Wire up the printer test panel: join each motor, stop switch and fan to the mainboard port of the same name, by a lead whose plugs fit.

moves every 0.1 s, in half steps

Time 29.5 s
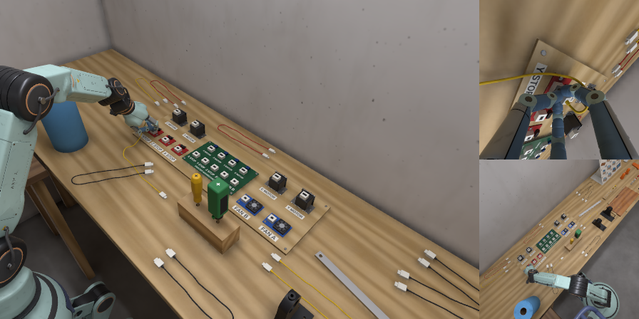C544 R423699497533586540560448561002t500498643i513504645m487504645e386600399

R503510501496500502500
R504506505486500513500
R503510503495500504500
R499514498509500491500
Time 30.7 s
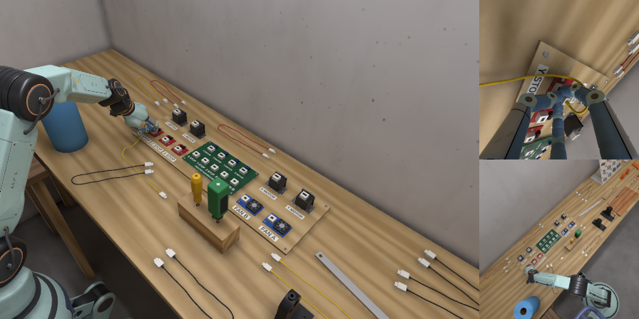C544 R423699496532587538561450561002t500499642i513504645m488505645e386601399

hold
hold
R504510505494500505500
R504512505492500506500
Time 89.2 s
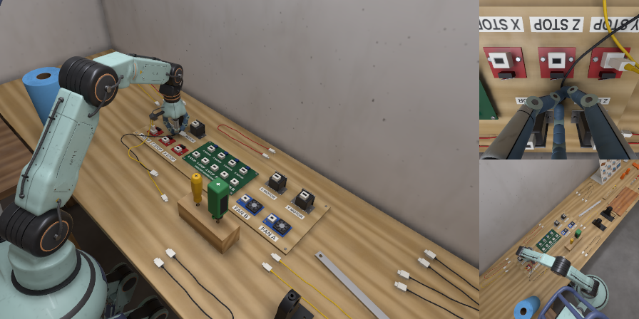C544 R448702496500600500472500596009t500501646i509506649m478513644e414606423

Rt500509495i481488488m504497498
hold
Rt500508495i480488488m502499499
hold
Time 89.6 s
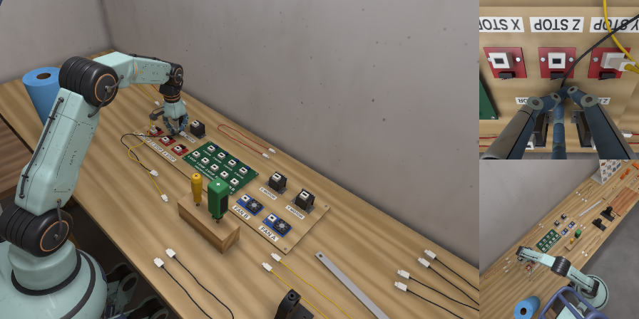C544 R448702496500600500472500596006t500502646i509506649m482510643e414606423

Rt500504497i484490490m500500501
R500500500t500489500i497498495m498502502
R500498500t500477501i510505497m496503504
R500496500t500474501i514508498m496503503
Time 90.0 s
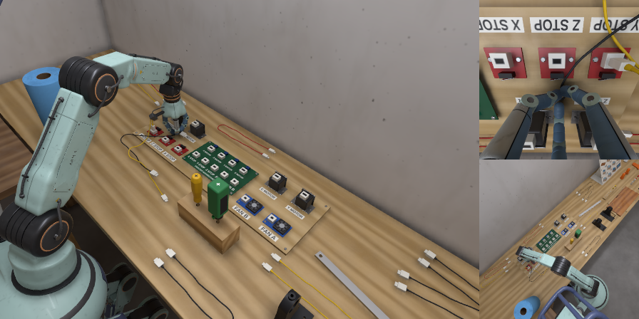C544 R448702496500600500472500596011t500494645i510505647m480512644e414606423

R500490500t500480501
R500484500
R504482500
R508482498
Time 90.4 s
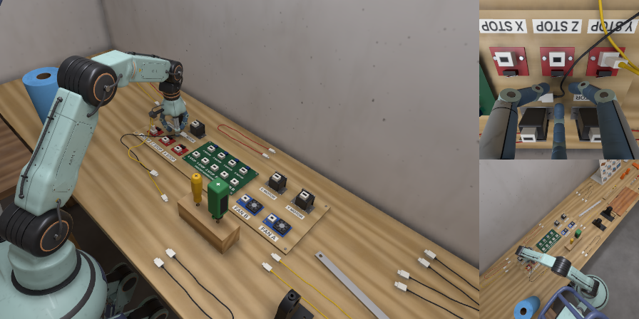C544 R448699496501600500472500596036t500474646i523513647m478513646e414605422

R513484499
R515486500
R513492499
hold
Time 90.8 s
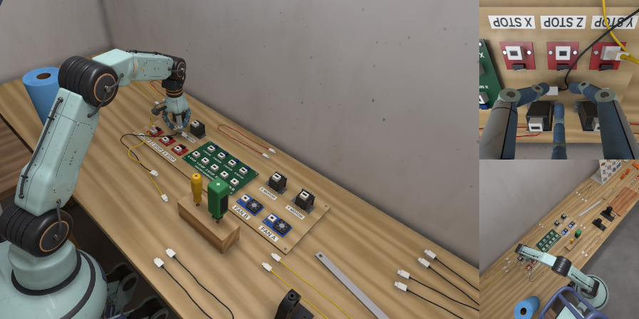C544 R451696496500600500472500596036t500474646i523513647m478513646e415605421

hold
hold
hold
R504502500500490500500
R506502499500478500500
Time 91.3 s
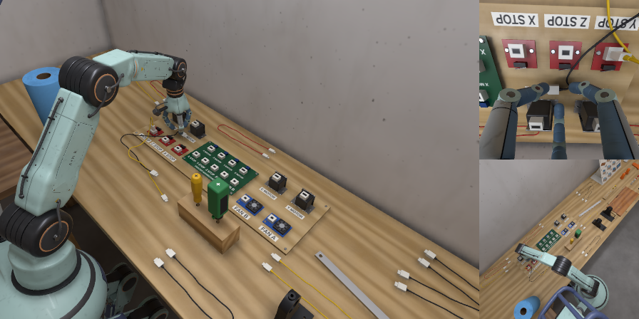C544 R451696496500600500467500594036t500474646i523513647m478513646e415605421

R507504497500472500500
R507504497500472500500
R507502497500472500500
R505502497500474500500
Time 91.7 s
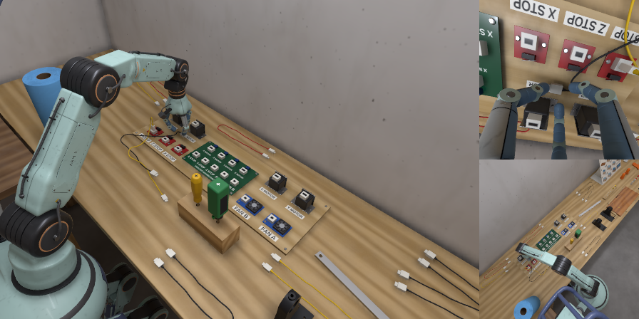C544 R453697495500600500448500585036t500474646i523513647m478513646e416605421

R505502497500474500500
R507504497500472500500
R507504497500472500500
R505504497500474500500
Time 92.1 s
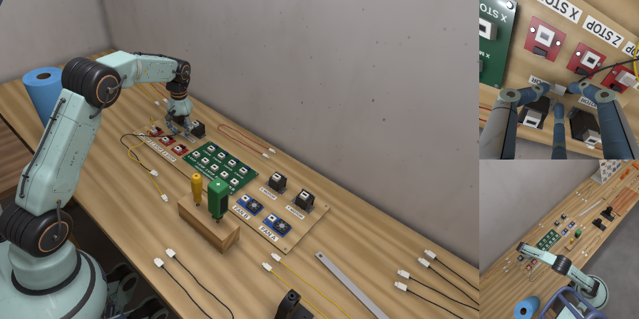C544 R454697494500600500431500573036t500474646i523513647m478513646e416605421

R504502498500484500500
hold
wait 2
R500502500
R500506500
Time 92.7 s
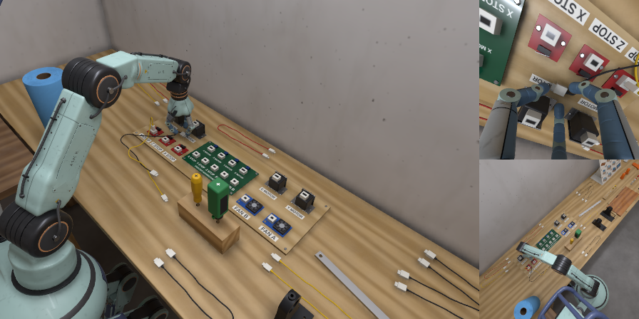C544 R454698494500600500428500569036t500474646i523513647m478513646e417606421

R500510500
R500512500
R499512498
R499512498
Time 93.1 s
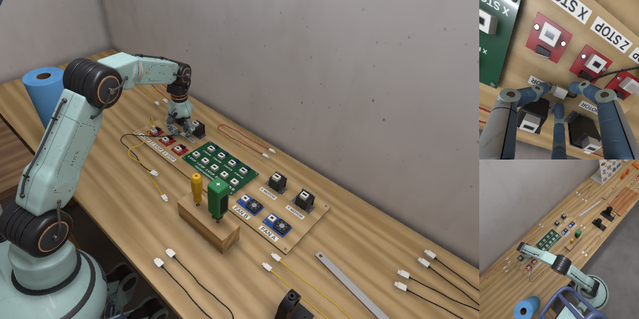C544 R454700494500600500428500570036t500474646i523513647m478513646e417606422

R500510500
R500510500
R500508500
R502506499
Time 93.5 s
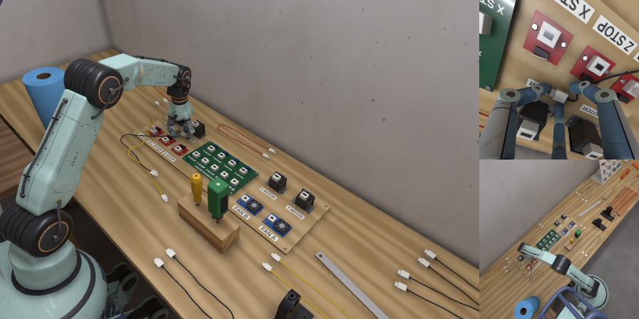C544 R454702494500600500428500570036t500474646i523513647m478513646e417607422

R500506500
R500500500
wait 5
Rt500504500i495497499m504498500
Ri495497500
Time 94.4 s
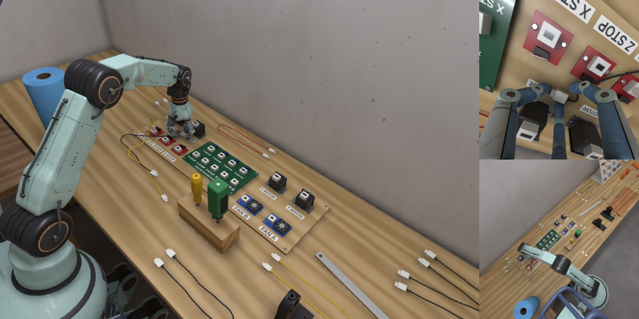C544 R454702494500600500428500570035t500474646i523513647m478513646e417607422

Rt500504500m504498500
Rt500504500i496498500m504497500
Rt500504500i495498500m504497500
Rt500504500i495497500
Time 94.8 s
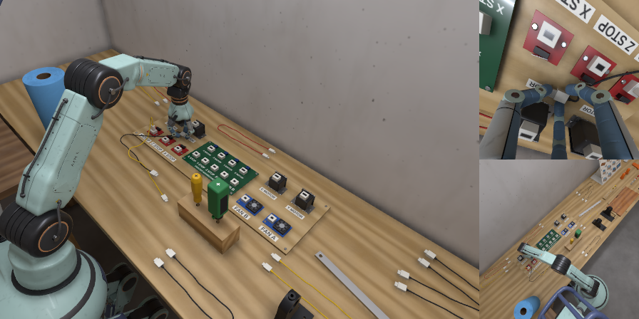C544 R454702494500600500428500570024t500480646i517510647m483510646e417607422

Rt500505500i495497500m504498500
Rt500502499i497498498m503498498
Rt500505498i493496496m508496496
Rt500508496i489494493m512493493
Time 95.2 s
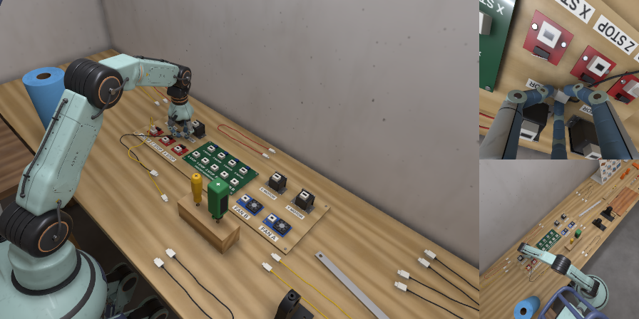C544 R454702494500600500428500570020t500482646i515508646m484509646e417607422

Ri488494494m513493494
Rt500508496i489495494
Rm512494494
Ri489496495
